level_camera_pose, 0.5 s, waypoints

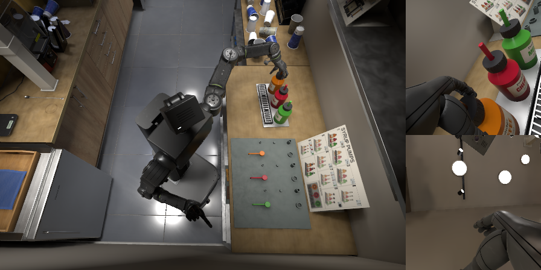R -6 903 40, 55 -57 -61, -45 -82 36, 81, tips 13 -10 103, 18 89 104, 3 90 105, -11 90 102, -24 88 86. L 472 1100 931, 0 100 0, -88 0 48, 74, tips 13 6 105, 20 -76 107, 6 -85 105, -8 -34 55, -17 -32 50. Base. Camera 1275, -1 91 42, 100 1 0
R499726260555443439455418536081t500500500i500500500m500500500r500500500l500500500 L618775483500600500412500548074t500500500i500500500m500500500r500500500l500500500 B500500500

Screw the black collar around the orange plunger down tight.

R498726260 Lt501500500i499493499m500507500r500500499
